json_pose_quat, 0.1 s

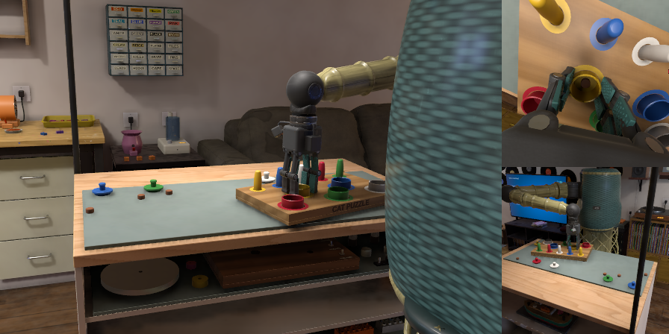R 566 -121 60, 0 0 -100, -6 -100 0, 47. Camera -240 675 380, 76 -61 -24, -62 -79 2
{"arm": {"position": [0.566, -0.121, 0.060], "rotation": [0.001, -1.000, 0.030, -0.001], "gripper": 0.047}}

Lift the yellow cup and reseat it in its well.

{"arm": {"position": [0.567, -0.121, 0.058], "rotation": [0.002, -1.000, 0.030, -0.001], "gripper": 0.037}}
